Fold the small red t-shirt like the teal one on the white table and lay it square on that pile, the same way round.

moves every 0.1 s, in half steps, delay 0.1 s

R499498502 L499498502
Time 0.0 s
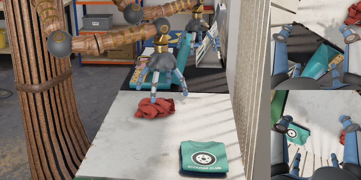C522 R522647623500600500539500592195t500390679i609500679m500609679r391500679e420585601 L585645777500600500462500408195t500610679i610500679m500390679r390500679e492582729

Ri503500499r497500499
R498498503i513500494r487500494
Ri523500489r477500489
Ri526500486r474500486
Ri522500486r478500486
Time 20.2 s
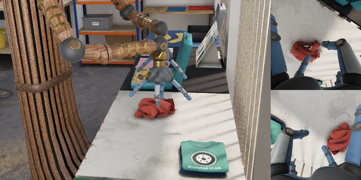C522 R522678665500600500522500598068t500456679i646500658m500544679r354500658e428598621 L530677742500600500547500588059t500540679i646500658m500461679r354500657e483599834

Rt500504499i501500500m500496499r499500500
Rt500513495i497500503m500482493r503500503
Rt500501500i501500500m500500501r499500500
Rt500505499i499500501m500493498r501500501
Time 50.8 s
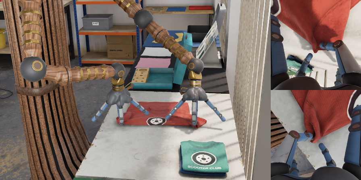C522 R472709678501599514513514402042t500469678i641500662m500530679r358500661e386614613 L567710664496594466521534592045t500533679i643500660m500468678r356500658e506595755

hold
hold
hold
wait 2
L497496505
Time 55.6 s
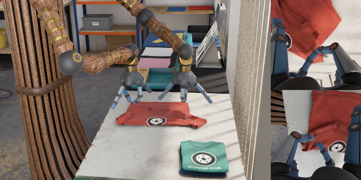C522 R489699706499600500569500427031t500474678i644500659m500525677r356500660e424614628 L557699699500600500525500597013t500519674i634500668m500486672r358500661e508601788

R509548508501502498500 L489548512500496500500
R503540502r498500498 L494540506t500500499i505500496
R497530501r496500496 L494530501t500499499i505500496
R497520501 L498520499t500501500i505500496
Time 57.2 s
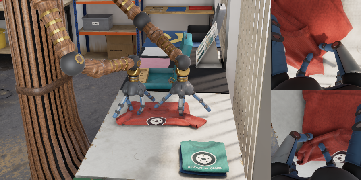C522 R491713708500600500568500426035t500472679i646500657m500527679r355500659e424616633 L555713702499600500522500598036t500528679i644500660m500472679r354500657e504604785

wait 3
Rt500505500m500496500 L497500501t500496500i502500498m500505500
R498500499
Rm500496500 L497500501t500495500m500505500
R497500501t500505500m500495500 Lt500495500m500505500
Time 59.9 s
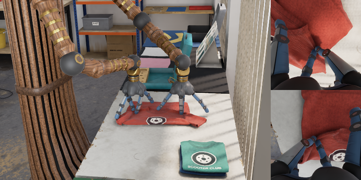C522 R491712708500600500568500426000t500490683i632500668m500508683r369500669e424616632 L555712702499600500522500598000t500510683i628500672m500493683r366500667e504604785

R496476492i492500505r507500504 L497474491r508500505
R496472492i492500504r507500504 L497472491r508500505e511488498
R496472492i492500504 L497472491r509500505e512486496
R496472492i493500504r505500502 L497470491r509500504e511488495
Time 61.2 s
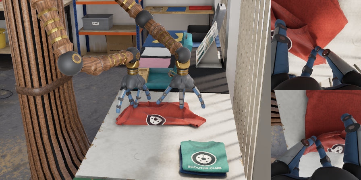C522 R490701704500600500568500426000t500490683i615500677m500508683r385500677e422614627 L555702698499600500522500598000t500510683i629500671m500493683r385500677e507601786

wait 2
B500499501
R498498503 L499498502 B500498501
R499498504 B500497502
R499498504 L499498502 B500496502
R499500504500502500500 L499498504 B501495502
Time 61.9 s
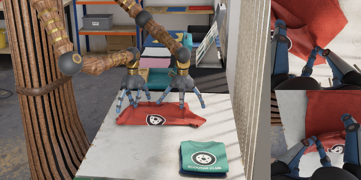C522 R490701705500600500568500427000t500490683i615500677m500508683r385500677e423614627 L555702698499600500521500598000t500510683i629500671m500493683r385500677e507601786

R498500506 L499498504500502500500 B501494503
R500498507 L499498504 B501493503
R502498508500502500500 L501498506 B500493504
R501498510 L501498506501502498500 B500492504
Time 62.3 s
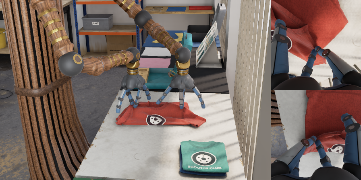C522 R490701704500600500568500426000t500490683i615500677m500508683r385500677e424614626 L555702697499600500522500598000t500510683i629500671m500493683r385500677e505601785

R499500512 L500498507 B501491505
R502500511500502500500e512498508 L500498507498502499500 B501490505
R502500511 L500498507 B501490505
R501498513501502498500 L502498508500502500500 B501489505
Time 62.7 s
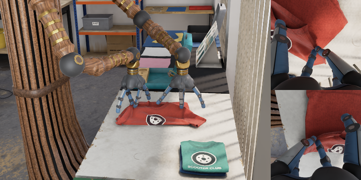C522 R490701704499600500568500426000t500490683i615500677m500508683r385500677e426615624 L555702698500600500521500598000t500510683i629500671m500493683r385500677e503602784

R501498513501504498500 L502498508500504500500 B501488506
R503498514 L502498508 B501488507
R503498514500502500500 L502498508500502500500 B501487507
R503498517500502500500 L503498509500502500500 B501486507
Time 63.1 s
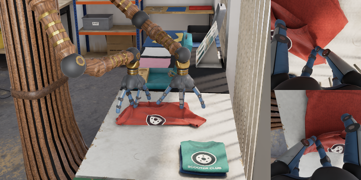C522 R490701705500600500568500426000t500490683i615500677m500508683r385500677e427615623 L555702698500600500522500598000t500510683i629500671m500493683r385500677e501602782

R504500515500502500500 L503498509501504498500 B501486507
R504498515500504500500 L502498508 B501486507
R503498517 L501498510500504500500 B501485508
R502498518501502498500 L502498511 B501484508
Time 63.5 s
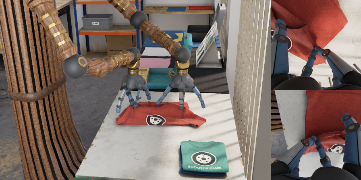C522 R490701704499600500567501426000t500490683i615500677m500508683r385500677e429616621 L555702697500600500522500598000t500510683i629500671m500493683r385500677e498601780

R502498518499504497500 L503498509500502500500 B502484508
R503500517 L503498509500504500500 B502484508
R505500518500504500500e516496516 L504498512 B501484509
R505498518 L504498512500502500500 B501483509
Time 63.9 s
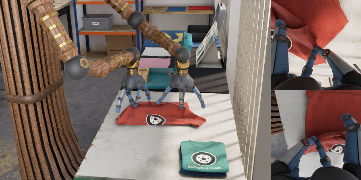C522 R490701704500600500568500426000t500490683i615500677m500508683r385500677e432617619 L555702697500600500522500598000t500510683i629500671m500493683r385500677e495601778

R504498519500502500500 L502498511500504500500 B502483509
R504498519501504498500 L502498511 B502483509
R505498518501504498500 L503498509501504498500 B501483509
R504498519500504500500 L503498509501504498500 B501483509
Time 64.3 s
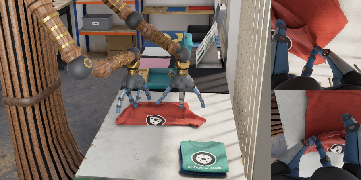C522 R490701705500600500568500426000t500490683i615500677m500508683r385500677e435617617 L555702698500600500521500598000t500510683i629500671m500493683r385500677e491601775

R502498518500504500500 L502498511500504500500 B501483509
R502500518 L503498514 B502483509
R505498518501504498500 L504498512500504500500 B502482508
R505498518 L503498509 B502483508
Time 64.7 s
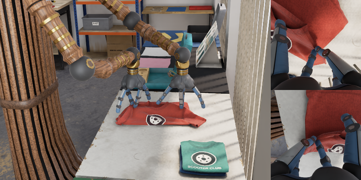C522 R490701705500600500568500426000t500490683i615500677m500508683r385500677e438617616 L555702698500600500522500598000t500510683i629500671m500493683r385500677e488601772

R505498518500504500500 L502498508500504500500 B501483509
R502498518e518494517 L502496511 B501483509
R502498518501502498500e517494514 L502498511500504500500e510490499 B501483508
R503498517501504498500 L502498508 B501484508
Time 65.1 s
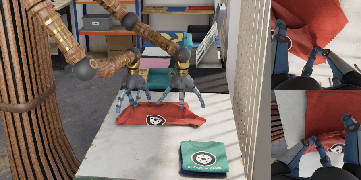C522 R490701704500600500568500426000t500490683i615500677m500508683r385500677e441616613 L555702697500600499521501598000t500510683i629500671m500493683r385500677e485600769

R506498516 L503498509501502498500 B501485508
R504498515501502498500 L505496511501502498500 B502485508
R503498517501504498500 L503496509500504500500 B502485508
R504500515 L502498508 B501485508
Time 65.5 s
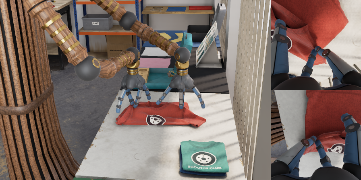C522 R490701704500600500568500426000t500490683i615500677m500508683r385500677e444615612 L555702697500600500522500598000t500510683i629500671m500493683r385500677e483599767

R503498514500502500500 L502498508500504500500 B501486507
R501496513500502500500 L500498507 B501487507
R501498513 L501498506500502500500 B501488507
R504500512501504498500 L503498507500502500500 B501488506
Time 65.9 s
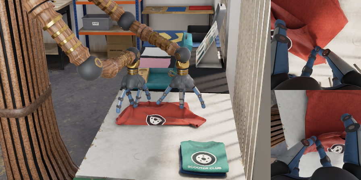C522 R490701704500600500568500427000t500490683i615500677m500508683r385500677e446615611 L555702698500600500521500598000t500510683i629500671m500493683r385500677e481599764

R501498513 L503496507 B501488505
R501498510502502501500 L501498506500502500500 B501489505
R502498508 L499498504 B501490506
R501498510500502500500 L499498504501502498500 B501491505
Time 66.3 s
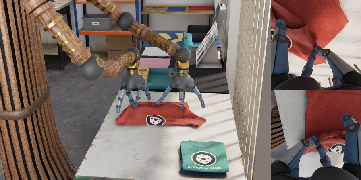C522 R490701704500600500568500426000t500490683i615500677m500508683r385500677e448614610 L555702697500600500521500598000t500510683i629500671m500493683r385500677e479598762

R501498510 L501498506501502498500 B500491504
R500498507500502500500 L499498504500502500500 B500492504
R499498504 L498496503500502500500 B501493504
R499498504 L498496503 B501494503
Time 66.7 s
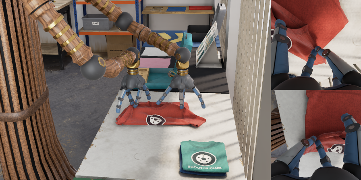C522 R490701704499600500568500426000t500490683i615500677m500508683r385500677e449614610 L555702697500600500522500598000t500510683i629500671m500493683r385500677e477598760

R501500506 L501498503 B500495503
R501500503501502498500 B500496502
R499498502e509494504 L499498502500502500500 B500497502
R497496501 B500497501
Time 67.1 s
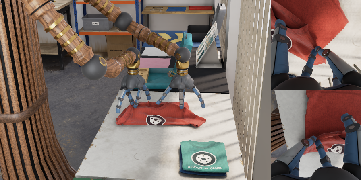C522 R490702704500600500567500426000t500490683i615500677m500508683r385500677e450613609 L555702697500600500521500598000t500510683i629500671m500493683r385500677e477598759

R499498502500500500500
hold
R498498499
hold
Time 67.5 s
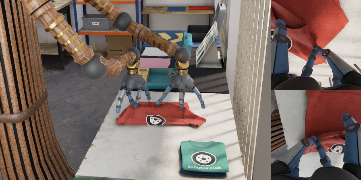C522 R490702704500600500568500426000t500490683i615500677m500508683r385500677e451613609 L555702697500600500522500598000t500510683i629500671m500493683r385500677e477598759

hold
hold
hold
R497488493 L497488493
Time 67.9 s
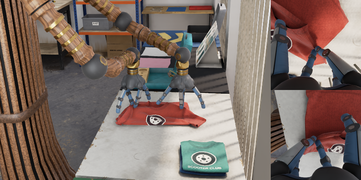C522 R490701704500600500568500426000t500490683i615500677m500508683r385500677e451613609 L555702697500600500522500598000t500510683i629500671m500493683r385500677e477598759

R496476488 L496476488
R493464481 L496462481
R491456477 L495454475
R492452476e505496475 L495450472
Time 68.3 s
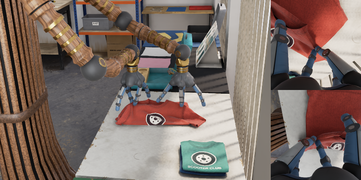C522 R489693700500600501568500426000t500490683i615500677m500508683r385500677e450614604 L554693693500600500522500598000t500510683i629500671m500493683r385500677e478597759

R492452476e508492477 L493450474
R494452477 L493450474
R495452475 L495452472
R492458468 L493456467
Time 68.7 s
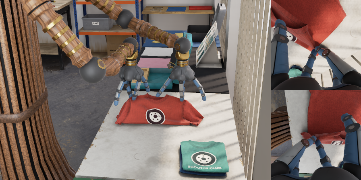C522 R488684696500600501568500426000t500490683i615500677m500508683r385500677e450613599 L554684688500600500522500598000t500510683i629500671m500493683r385500677e480594760

R491462463 L492460461
R492464458e498498467 L492464458
R491464456e499496466 L493464457
R491466456e496496466 L490464457
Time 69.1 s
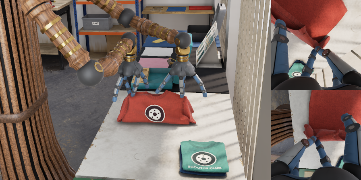C522 R487676687500600501568500426000t500490683i615500677m500508683r385500677e448613591 L553676679500600500522500598000t500510683i629500671m500493683r385500677e483592756

R493468457 L491466456
R492482454 L491482453e521486468
R490498450 L490498450
R490506447 L490506447
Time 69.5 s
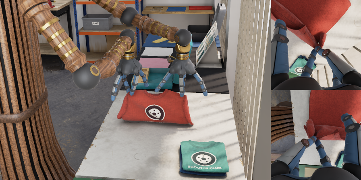C522 R486672677500600501568500426000t500490683i615500677m500508683r385500677e444614582 L551673669500600500522500598000t500510683i629500671m500493683r385500677e487590750

R488510446e476500460 L490508447
R490516447 L490514450
R491522453 L491520453
R492530458 L490530457
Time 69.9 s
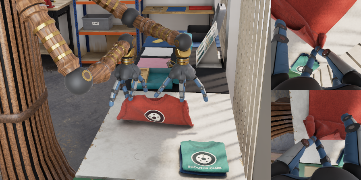C522 R484677665500600501568500426000t500490683i615500677m500508683r385500677e437615574 L550677657500600500522500598000t500510683i629500671m500493683r385500677e488590741

R492536461 L491534463
R491538463 L493536464
R491536463e485498473 L493536464
R494536462e487496472 L491536463
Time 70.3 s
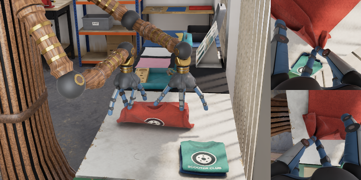C522 R483684658500600500568500426000t500490683i615500677m500508683r385500677e432616567 L549684650500600500522500598000t500510683i629500671m500493683r385500677e488592732

R492536461e485496473 L491536463
R492536461 L491536463
R493538464 L491536463
R493538467 L492536466
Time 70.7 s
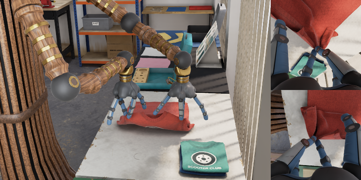C522 R482692650500600500568500426000t500489683i615500677m500508683r385500677e427615561 L548693641499600500522500598000t500510683i629500671m500493683r385500677e487593722

R493540467 L492538468
R493540467 L494540469
R493540467 L493538467
R492540468e492494483 L492538468
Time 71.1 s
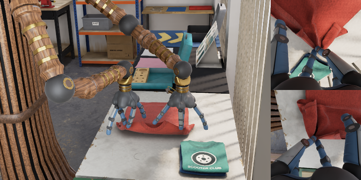C522 R481702642500600500568500426000t500489683i615500677m500508683r385500677e423615557 L547702634499600500522500598000t500510683i629500671m500493683r385500677e486593710

R492538468 L493538471
R495532475 L494530477
R496522485 L497520483
R496510492 L497510493
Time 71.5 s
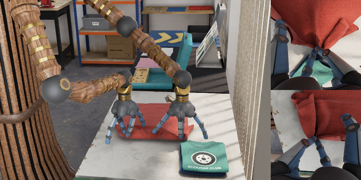C522 R480709636500600500568500426000t500489683i615500677m500508683r385500677e421614554 L546709628500600500522500598000t500510683i629500671m500493683r385500677e483592698

hold
hold
L498496503
hold
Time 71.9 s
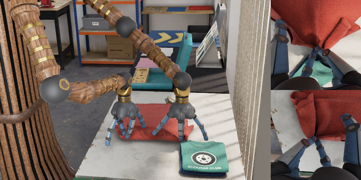C522 R480709636500600500568500426000t500489683i615500677m500508683r385500677e421614554 L546710628500600500522500598000t500510683i629500671m500493683r385500677e483592698

hold
hold
R499500504 L498496503
hold
hold
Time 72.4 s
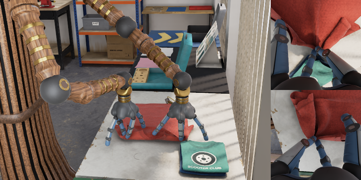C522 R480709636500600500568500426000t500489683i615500677m500508683r385500677e421614554 L546710628500600500522500598000t500510683i629500671m500493683r385500677e483592698

hold
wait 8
L496498502
R497500501t500534476i505500498m500457465r495500498 L496500502t500467477i503500498m500545466r495500498
R497502501t500513488i517500491m500482484r484500491 Lt500489490i505500496m500516488r483500491
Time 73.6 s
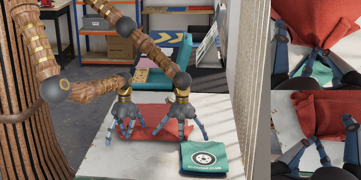C522 R480710636500600500568500426000t500489683i616500677m500508682r384500677e421614554 L546710628500600500522500598000t500510683i629500671m500493683r384500677e483592698

R497504501t500492495i519500489m500509496r473500484 L496500502t500509497i513500490m500491496r483500491
R497504501t500487498i521500487m500521500r479500486 L498502503t500513497m500484496r475500483
R496502499t500484498i518500487m500519498r484500488 L498502503t500516497i512500491m499480496r482500486
R496502499t500490500m500513500 L499500502t500510499i506500495m500484500r488500491
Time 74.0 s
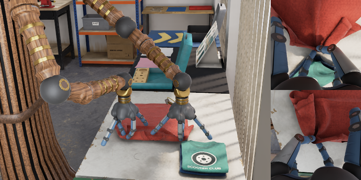C522 R480711636500600500568500426028t500476679i643500661m500524679r361500663e421614554 L546711628500600500522500598026t500524678i641500662m500479677r357500660e483592697

R497502501t500498500m500502499r495500496 L496500502t500503500i505500496m500494501r495500495
R497502501t500501500m500499500r494500495 L496500502t500499501i504500496m500499502r498500498
R497502501t500509496i498500501m500487494r497500497 L496502502
Rt500517491i495500505m500476487r502500502 Lt500499500i503500497
